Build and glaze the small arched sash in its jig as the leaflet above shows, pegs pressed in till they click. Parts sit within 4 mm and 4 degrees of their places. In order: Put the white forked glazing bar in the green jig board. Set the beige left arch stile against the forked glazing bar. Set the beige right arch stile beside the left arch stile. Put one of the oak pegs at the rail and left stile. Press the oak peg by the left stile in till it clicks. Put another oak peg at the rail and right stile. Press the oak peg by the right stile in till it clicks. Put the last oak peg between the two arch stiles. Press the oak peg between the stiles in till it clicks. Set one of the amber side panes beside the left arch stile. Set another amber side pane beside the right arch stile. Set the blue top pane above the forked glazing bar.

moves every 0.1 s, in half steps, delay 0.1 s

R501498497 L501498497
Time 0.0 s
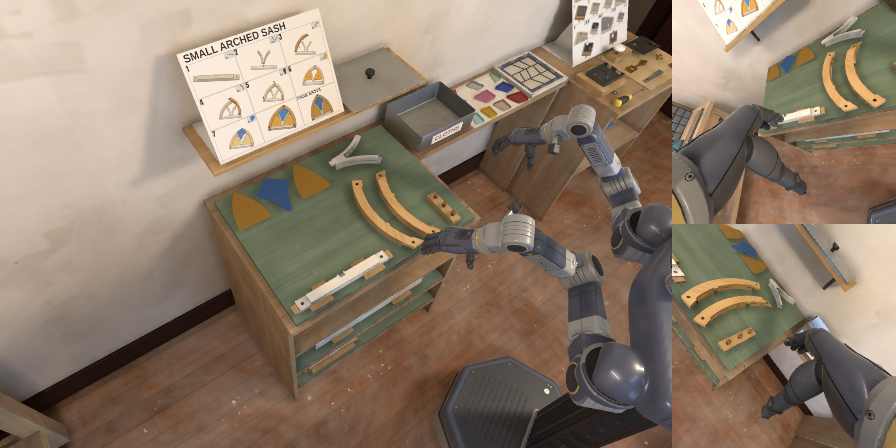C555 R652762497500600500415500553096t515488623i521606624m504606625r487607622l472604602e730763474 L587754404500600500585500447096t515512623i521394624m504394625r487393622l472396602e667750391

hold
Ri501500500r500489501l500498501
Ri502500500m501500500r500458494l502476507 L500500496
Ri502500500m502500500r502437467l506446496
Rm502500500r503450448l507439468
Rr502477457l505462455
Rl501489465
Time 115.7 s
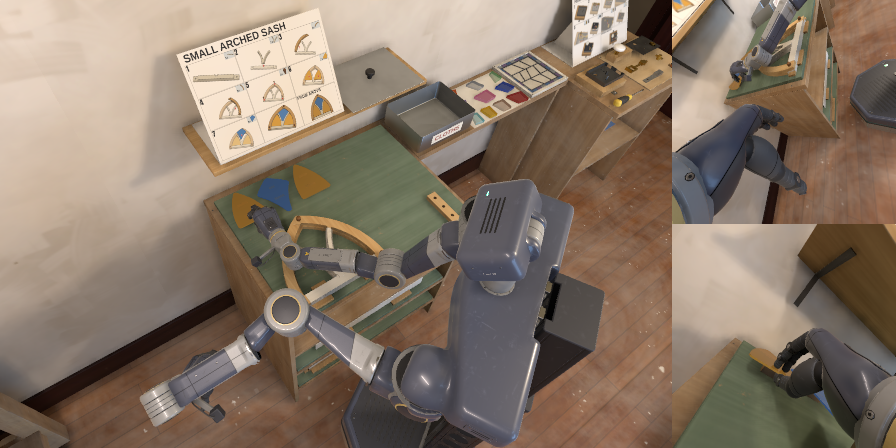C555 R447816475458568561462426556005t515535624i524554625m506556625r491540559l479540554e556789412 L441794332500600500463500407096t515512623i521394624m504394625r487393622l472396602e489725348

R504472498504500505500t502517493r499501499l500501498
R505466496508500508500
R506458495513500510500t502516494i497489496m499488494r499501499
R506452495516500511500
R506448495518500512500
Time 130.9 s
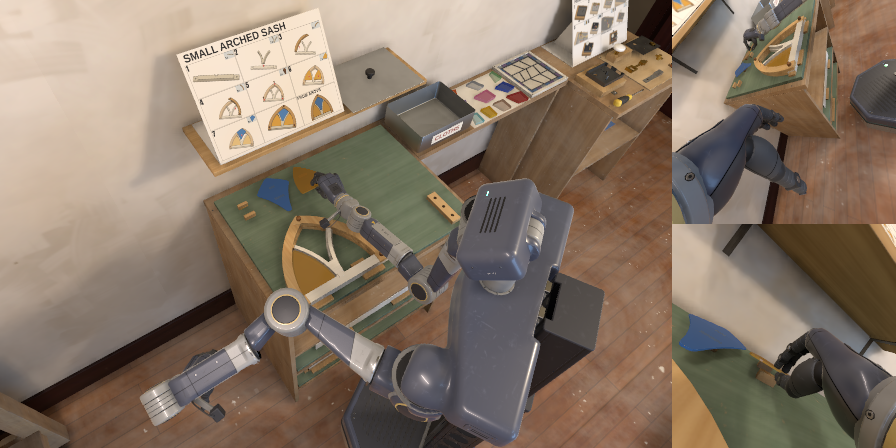C555 R498812510457566562463424554001t515538623i523553625m506554624r490543557l478542552e584803408 L442794332500600500463500407096t515512623i521394624m504394625r487393622l472396602e489725348

R505454496516500512500e521504513
R506450495519500513500
R507444490519498513500
R509448490516498512500
R507458490513500510500
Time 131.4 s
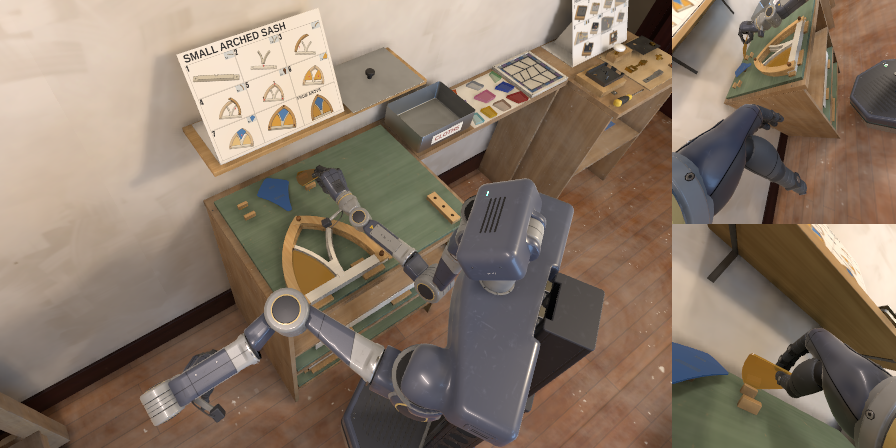C555 R499800509451550571471414541000t514539622i521551625m507552624r490543556l478542551e590804410 L442794332500600500463500407096t515512623i521394624m504394625r487393622l472396602e489725348

R504472494510500507500
hold
hold
hold
hold
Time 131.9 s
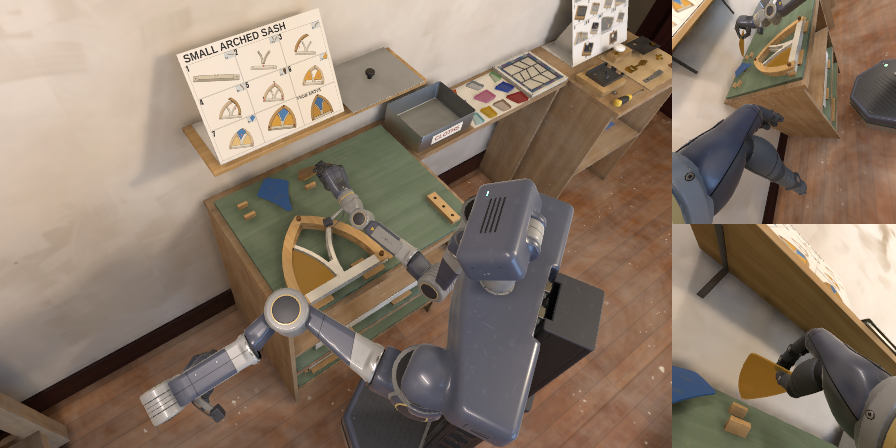C555 R499793508448543574475410535000t514539622i521551625m507553625r490543556l478542551e592804410 L442794332500600500463500407096t515512623i521394624m504394625r487393622l472396602e489725348

hold
Rt503514495i499487494m498491495
R504496498
hold
Ri497489495
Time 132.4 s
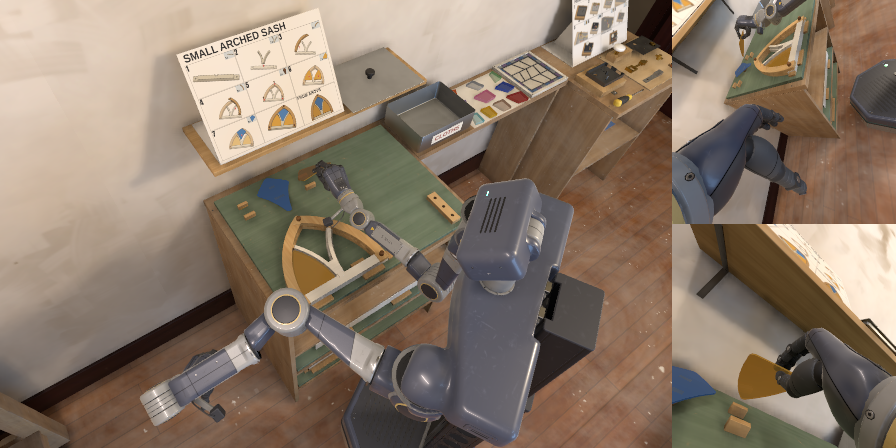C555 R499793508448543574475410535000t514539622i524550624m506553625r490543556l478542551e592804410 L442794332500600500463500407096t515512623i521394624m504394625r487393622l472396602e489725348

hold
hold
R514494472502502504500
R529492443503504507500
R538490424505506511500
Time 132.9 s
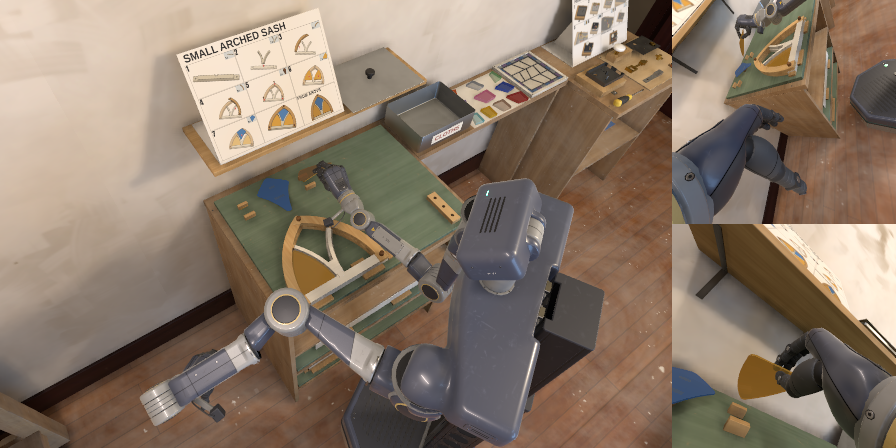C555 R500793505448542575476409535000t514539622i524550625m506553625r490543556l478542551e594805409 L441794332500600500463500407096t515512623i521394624m504394625r487393622l472396602e489725348

R541488416506506513500
R544490412506504513500
R544492412505506511500
R542492413505506511500
R541494416505504511500t504514495i496488495
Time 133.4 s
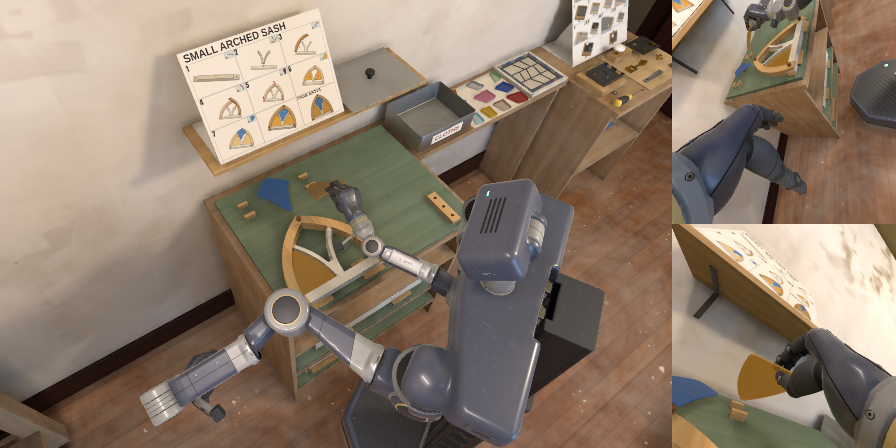C555 R511790483448533579488406531000t514539622i524550625m506553625r490543556l478542551e612804401 L442794332500600500463500407096t515512623i521394624m504394625r487393622l472396602e489725348

R541498420507504510500
R538504424507504510500
R536510427506502508500
R535514430507500506500
R534518434507500506500
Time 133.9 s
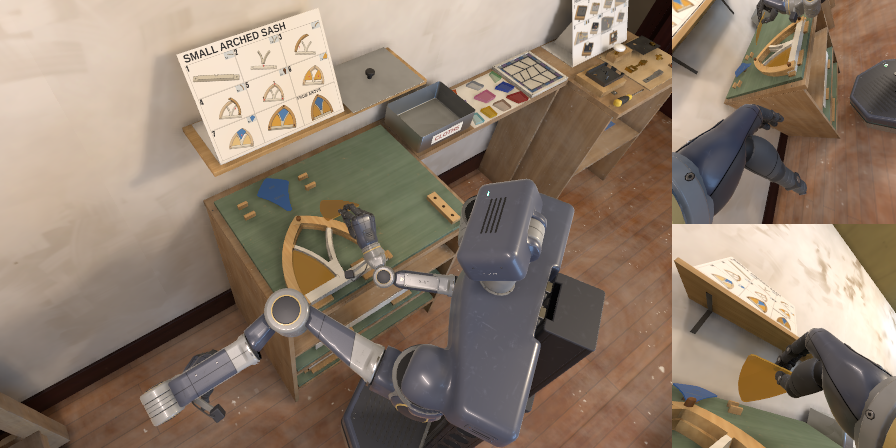C555 R522790461448525582497404527000t514539622i523550625m506553625r490543556l478542551e627800400 L442794332500600500463500407096t515512623i521394624m504394625r487393622l472396602e489725348

R531520436507500506500
R530520439506500504500
R530520441506500504500
R526516449
R520512461503500503500
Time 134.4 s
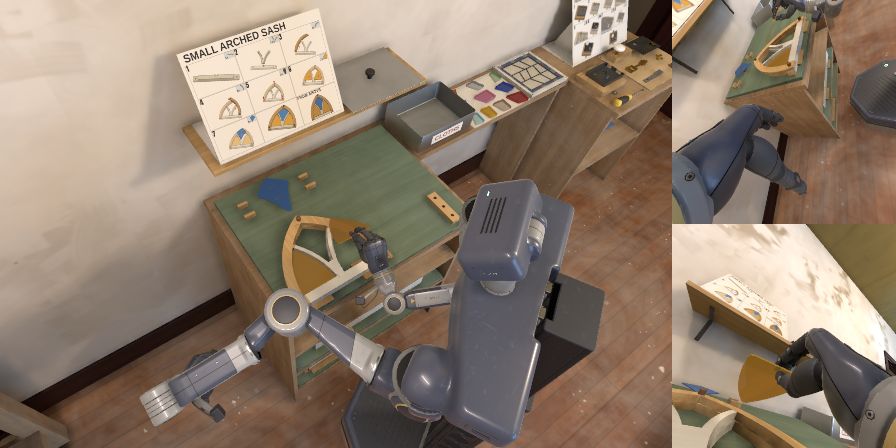C555 R530796444448518583501402522000t514539622i523550625m506553625r490543556l478542551e634798402 L442794332500600500463500407096t515512623i521394624m504394625r487393622l472396602e489725348

R513506479i496487493
hold
R502500499
Ri502485493m500493496
hold
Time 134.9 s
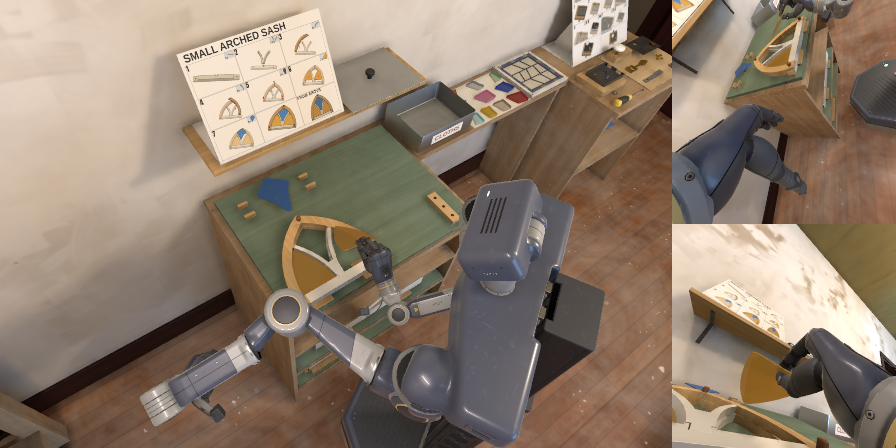C555 R533797439447516583502402520000t513538622i517551624m506551624r490543556l478542551e635797403 L442794332500600500463500407096t515512623i521394624m504394625r487393622l472396602e489725348

hold
Ri498487494m499492496
hold
R502500499503500501500
R502510499507498501500
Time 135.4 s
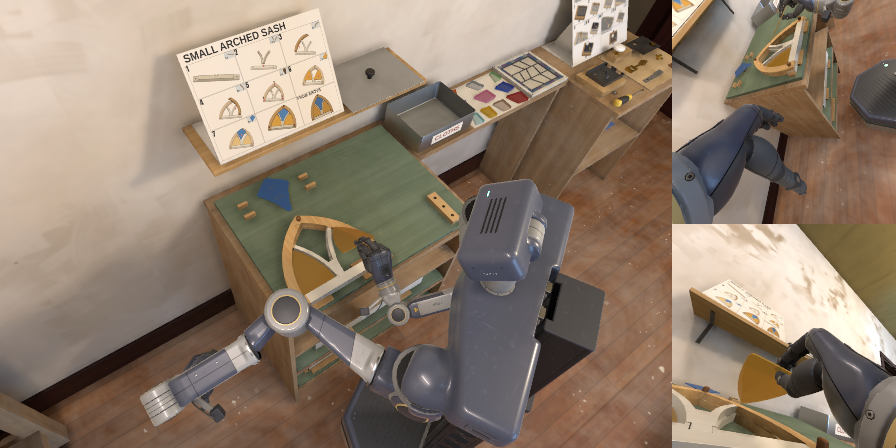C555 R533797439447516583502402520000t514538623i521550625m506552625r490543556l478542551e635797403 L442794332500600500463500407096t515512623i521394624m504394625r487393622l472396602e489725348

R503520501510494502500t503514496i499485493
R503522501507494501500
R502520499
R502518499t503515495i498487494
R502516499
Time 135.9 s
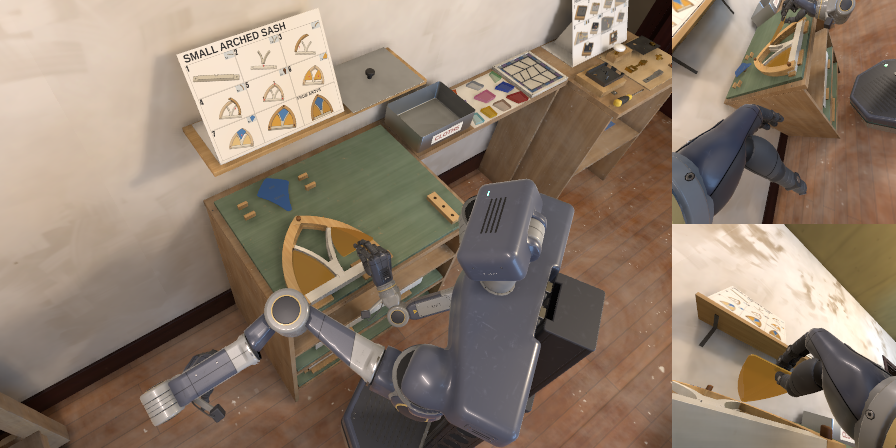C555 R533802439445511582502401515000t514538623i522550625m506552625r490543556l478542551e634798403 L442794332500600500463500407096t515512623i521394624m504394625r487393622l472396602e489725348

R501512502
R501508502
hold
hold
hold
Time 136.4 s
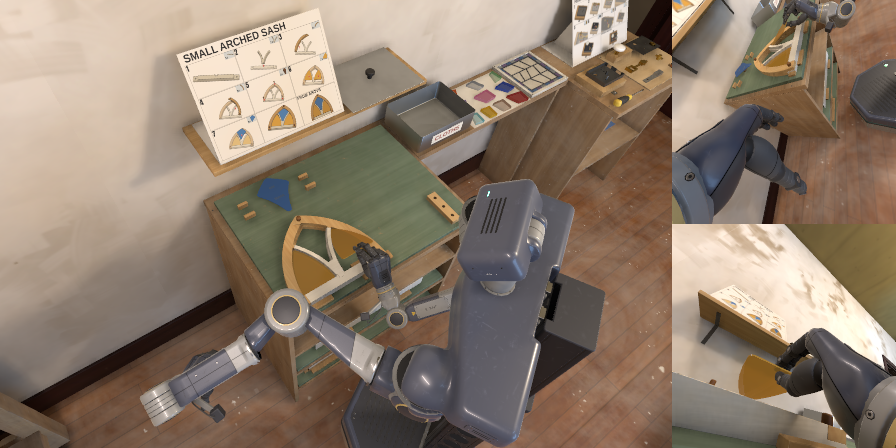C555 R533805439445511582502401515000t514538623i522550625m506552625r490543556l478542551e633798404 L442794332500600500463500407096t515512623i521394624m504394625r487393622l472396602e489725348

hold
R502502499494498492500t502511496i498490495m500494496
R504502498490496483500t501504499i500497499m500498499
R505504498485496476500t500499500i500501500m500501500
R507504497482496473500t500498500i500502500m500502500
R505502498477498473500t500497500i500503500m500503500
